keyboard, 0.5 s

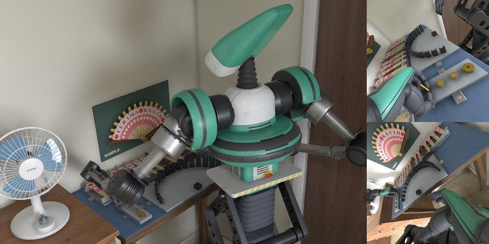R 190 907 1451, -80 23 -56, -38 53 76, 96, tips 15 -12 123, 21 106 124, 4 106 125, -13 107 122, -28 104 102. L -305 1009 1399, 11 99 -12, -73 0 -69, 3, tips 17 -32 107, 19 -55 108, 6 -43 74, -10 -40 66, -21 -39 60. Base. Camera 1015, -2 42 91, 100 6 0

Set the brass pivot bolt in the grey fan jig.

L> x3 thumb 0 -7 -1 index 0 2 -1 little 0 0 -1
